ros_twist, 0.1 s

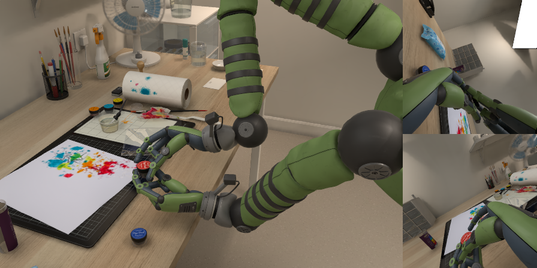R 610 -407 125, 86 5 -52, 12 -99 10, 33, tips 16 6 146, 15 75 144, 6 34 79. L 607 -416 111, 33 -91 26, -94 -33 4, 19, tips 17 -17 147, 15 -65 144, 6 -37 67. Camera 821 330 646, -37 -78 -50, -90 43 1

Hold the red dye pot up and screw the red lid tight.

right_twist: {linear: {x: 0.004, y: -0.001, z: -0.006}, angular: {x: -0.10, y: -0.11, z: 0.65}}
right_gripper: {position: 0.033}
right_thumb: {thumb_x: 0.000, thumb_y: 0.000, thumb_z: 0.000}
right_index: {index_x: 0.000, index_y: 0.000, index_z: 0.000}
right_middle: {middle_x: 0.000, middle_y: 0.000, middle_z: 0.000}
left_twist: {linear: {x: 0.000, y: 0.000, z: 0.000}, angular: {x: 0.00, y: 0.00, z: 0.00}}
left_gripper: {position: 0.004}
left_thumb: {thumb_x: 0.000, thumb_y: 0.000, thumb_z: 0.000}
left_index: {index_x: 0.000, index_y: 0.000, index_z: 0.000}
left_middle: {middle_x: 0.000, middle_y: 0.000, middle_z: 0.000}
